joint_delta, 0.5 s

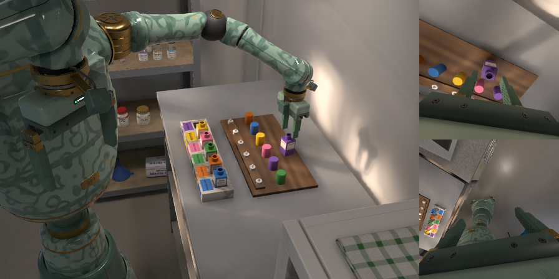R joints 137 39 -103 95 -101 128 -170, 408 -202 500, 0 0 -100, 0 -100 0, 110. L joints 84 68 -106 62 122 -78 71, 440 583 104, 1 -1 -100, 84 -54 1, 50. Torso joints 434. Base. Camera 822 -502 879, -44 68 -59, 84 54 0

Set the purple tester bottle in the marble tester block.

L449473505459502550464500
